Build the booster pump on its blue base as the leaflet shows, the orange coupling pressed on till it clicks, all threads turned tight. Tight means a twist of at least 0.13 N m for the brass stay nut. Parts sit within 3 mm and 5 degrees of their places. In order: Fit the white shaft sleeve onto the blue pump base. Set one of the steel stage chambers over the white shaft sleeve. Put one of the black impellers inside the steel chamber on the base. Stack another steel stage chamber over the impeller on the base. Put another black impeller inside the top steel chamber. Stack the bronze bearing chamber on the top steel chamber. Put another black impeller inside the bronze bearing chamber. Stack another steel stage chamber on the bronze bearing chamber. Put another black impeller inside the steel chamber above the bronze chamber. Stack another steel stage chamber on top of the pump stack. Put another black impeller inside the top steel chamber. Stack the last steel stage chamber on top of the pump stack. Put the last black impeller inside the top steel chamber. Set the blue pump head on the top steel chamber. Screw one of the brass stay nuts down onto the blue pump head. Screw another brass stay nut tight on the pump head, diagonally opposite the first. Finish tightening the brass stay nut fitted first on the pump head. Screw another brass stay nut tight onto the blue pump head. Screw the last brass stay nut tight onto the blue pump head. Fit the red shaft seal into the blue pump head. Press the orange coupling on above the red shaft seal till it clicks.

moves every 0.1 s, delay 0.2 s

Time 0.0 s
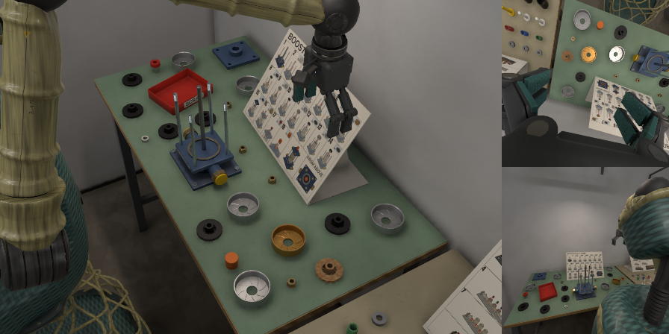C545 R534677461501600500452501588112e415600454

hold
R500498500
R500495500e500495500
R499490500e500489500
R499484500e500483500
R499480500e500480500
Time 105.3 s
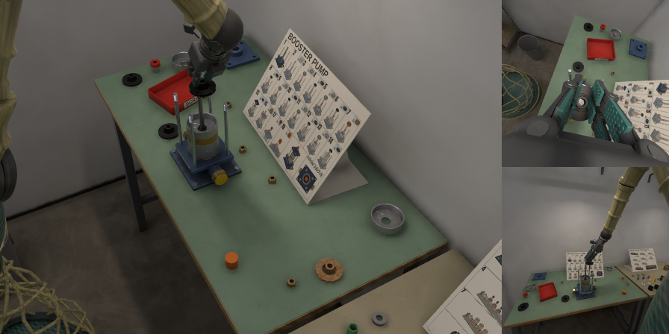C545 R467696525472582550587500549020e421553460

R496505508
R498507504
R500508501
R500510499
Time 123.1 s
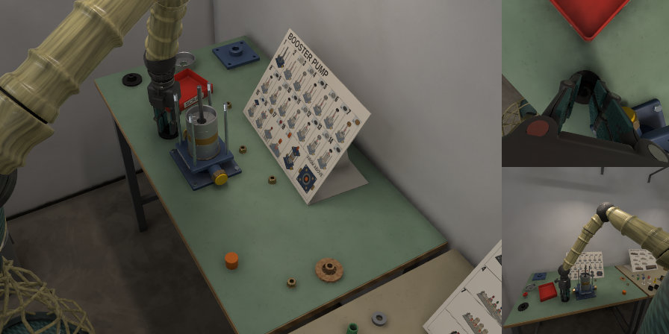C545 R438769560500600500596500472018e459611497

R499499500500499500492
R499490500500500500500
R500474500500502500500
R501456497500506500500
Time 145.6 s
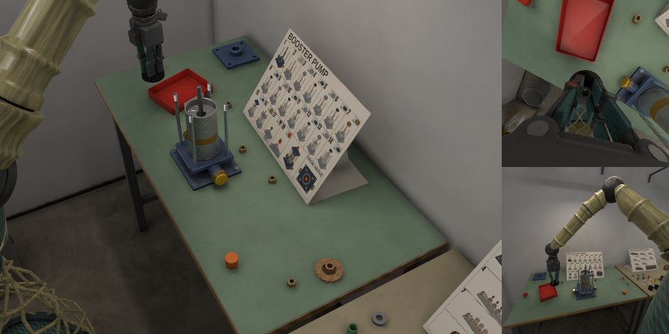C545 R433723567500600501559501419017e445582485

R531465447498525500500
R531466448499524500500
R529469451499523500500
R526472456499521500500
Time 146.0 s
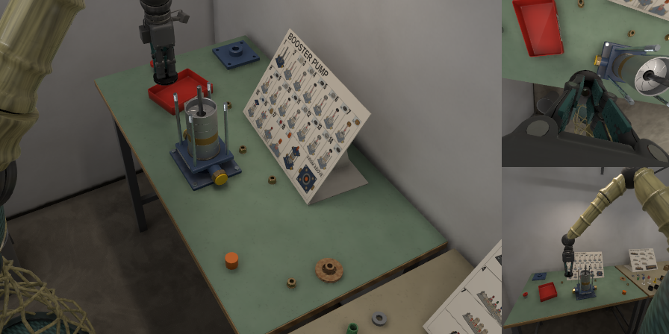C545 R445710548500600501531501405017e446567462

R521477464499517499500
R517481471498514499500
R512486479498510500500
R509490486499507500500
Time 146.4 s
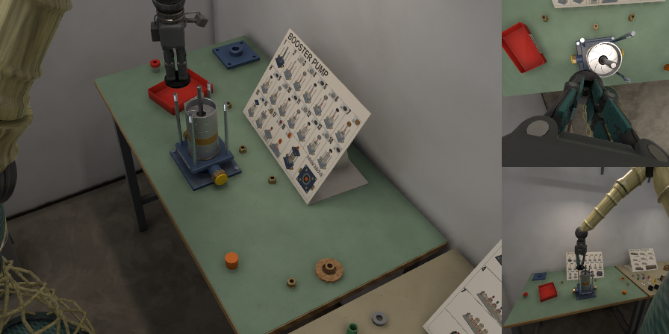C545 R454700531500600501505501400017e444558446

R505495493500504500500
hold
R500500500
hold
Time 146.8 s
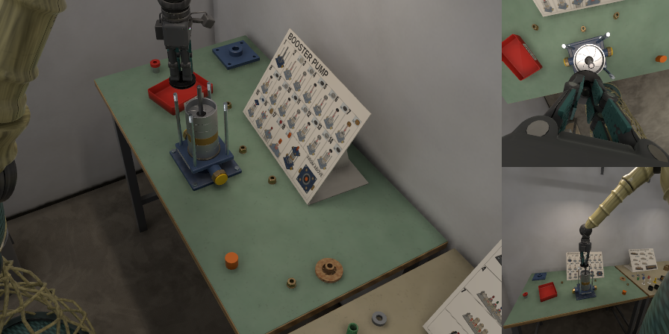C545 R457697527500600500498500400017e444556441

hold
hold
hold
hold
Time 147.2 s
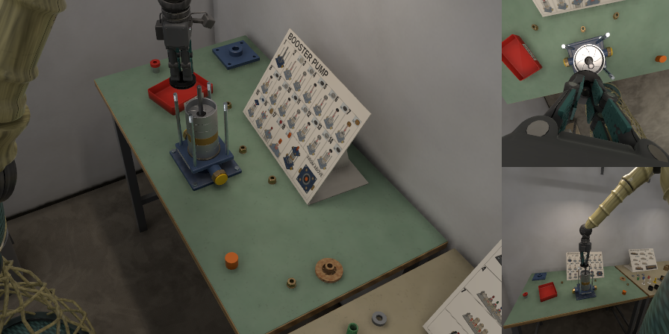C545 R457697527500600500498500400017e444556441

R509501500
R519502500
R521503500
R517503499
R511504499
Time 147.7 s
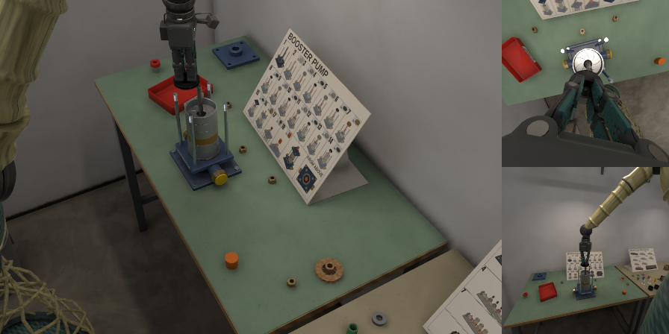C545 R462698527500600500498500400017e448558441

R506506500
R503508501
R501510501
R500512500
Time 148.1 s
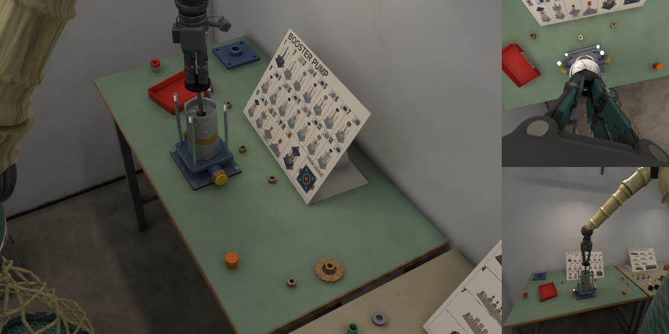C545 R467700527500600500498500400017e450560442

R499516499
R499523500
R499529500
R500531500
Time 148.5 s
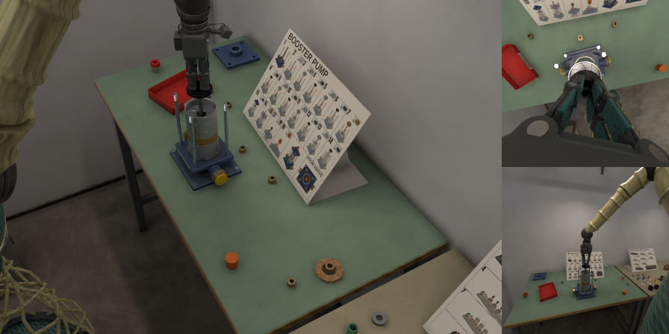C545 R467706527500600500498500400017e452563446

R500530500
R499524499
R499516499
R499507500
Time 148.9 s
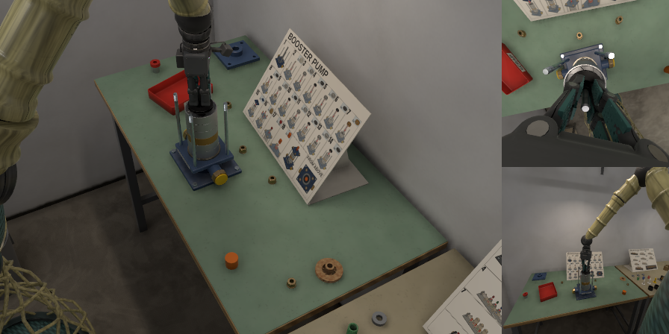C545 R467720527500600500498500400017e454568454

hold
hold
hold
R500500500500500500513
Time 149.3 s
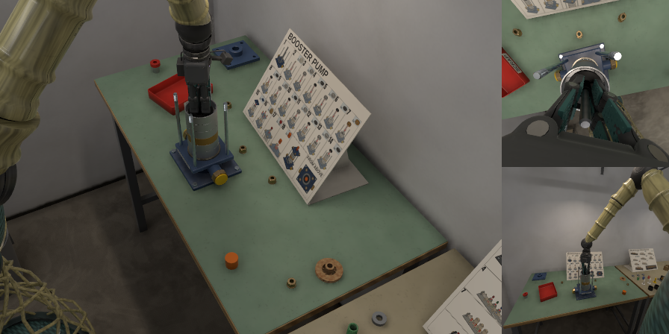C545 R467723527500600500498500400017e454569456

hold
hold
hold
hold
hold
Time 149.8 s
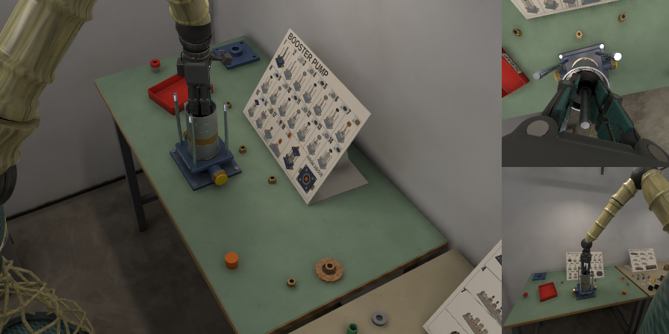C545 R467723527500600500498500400030e455569456

R499486500
R499471500
R499459500
R499456499
R500456500
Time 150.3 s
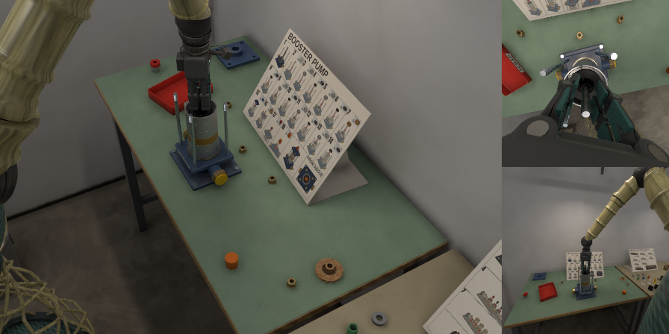C545 R467715527500600500498500400030e453564449

R500459501e489485478
R500467501
R499477500
R499489500
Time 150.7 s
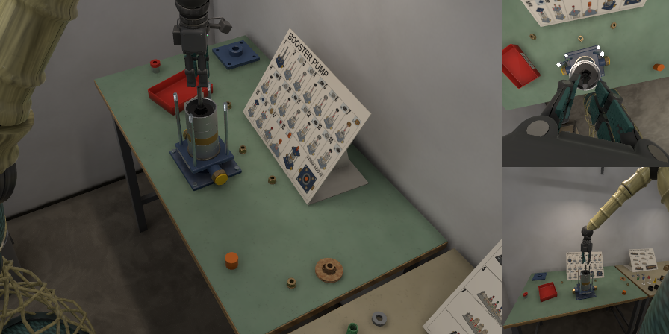C545 R467696527500600501498501400030e448558439

hold
hold
hold
B500500501
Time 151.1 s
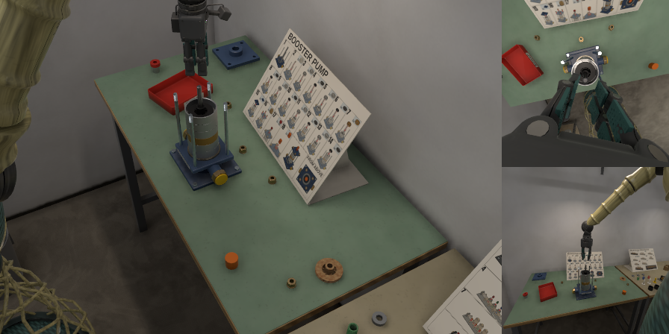C545 R467692527500600500498500400030e448557437

B502500509
B506500525
R499500503 B510500541
B514501554
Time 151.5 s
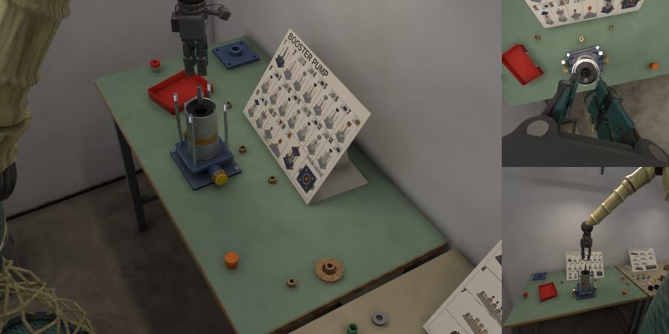C545 R465692530500600501500501400030e448557442

R498500503 B516501563
B517501565
B516501562
B514501555
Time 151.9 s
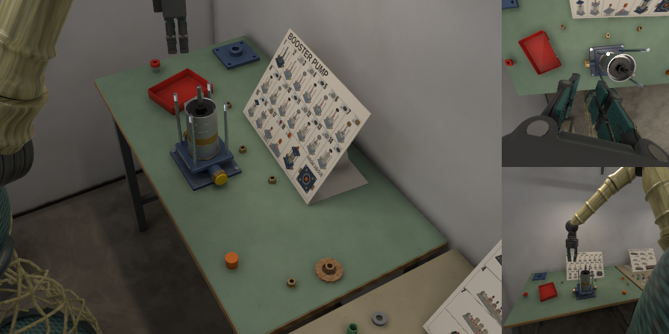C545 R447692559500600500517500401030e445557470

B511501543
B507500527
R501499498 B503500511
R503499497
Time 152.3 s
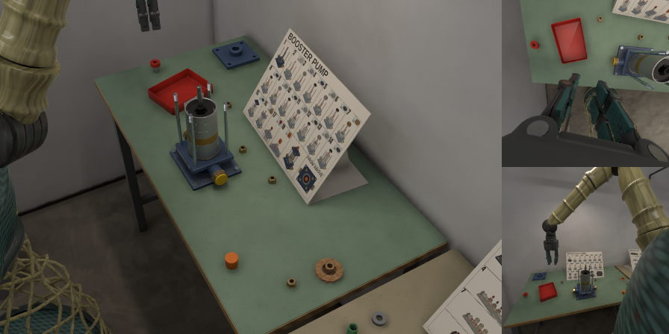C545 R428692580500600500531500405030e439557490

hold
hold
hold
hold
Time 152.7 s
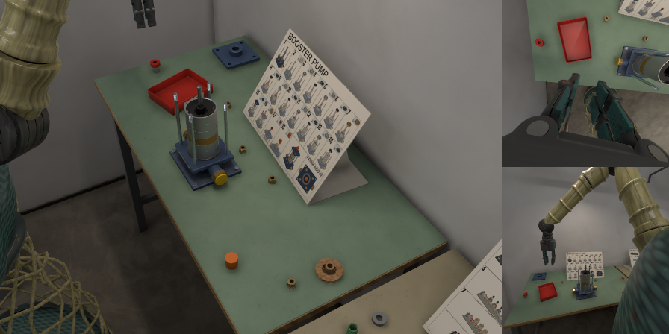C545 R427692581500600500532500405030e440557490

hold
hold
R499500500
hold
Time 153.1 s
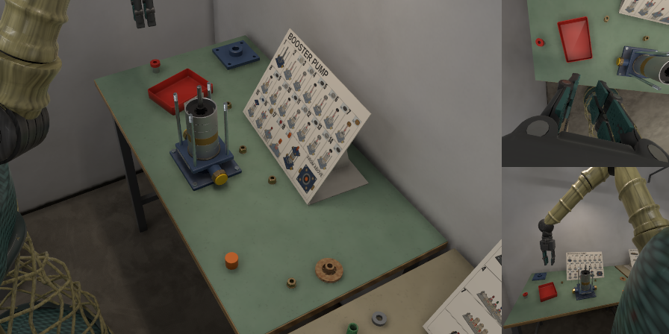C545 R427692581500600500532500405030e440557490

R502503503500502500534
R511512514500507500500
R520522527500513500500
R527531539500519500500
